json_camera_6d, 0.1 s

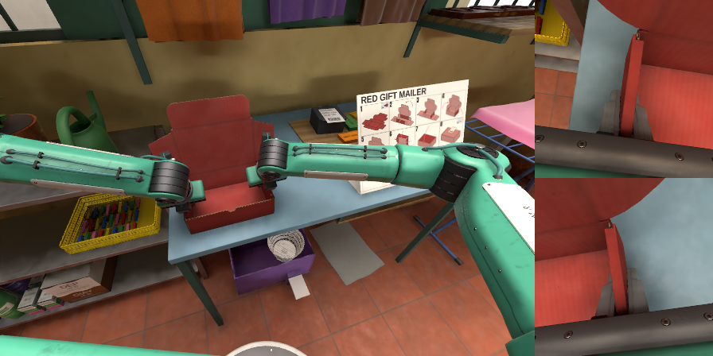R -16 17 685, -15 29 94, 95 -22 22, 9. L -233 72 633, -16 31 94, 96 -18 22, 10. Base. Head 4 44. Camera 514, 0 -72 -70
{"right": {"position": [-0.016, 0.017, 0.685], "rotation": [-0.267, -0.932, 0.246, 0.952, -0.215, 0.216], "gripper": 0.009}, "left": {"position": [-0.233, 0.072, 0.633], "rotation": [-0.235, -0.934, 0.270, 0.959, -0.179, 0.218], "gripper": 0.010}, "base": [0.000, 0.000, 0.000], "head": [0.072, 0.768]}

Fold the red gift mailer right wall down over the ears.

{"right": {"position": [-0.016, 0.031, 0.700], "rotation": [-0.275, -0.928, 0.250, 0.949, -0.220, 0.226], "gripper": 0.008}, "left": {"position": [-0.234, 0.075, 0.637], "rotation": [-0.231, -0.939, 0.253, 0.957, -0.173, 0.232], "gripper": 0.008}, "base": [0.000, 0.000, 0.000], "head": [0.073, 0.768]}
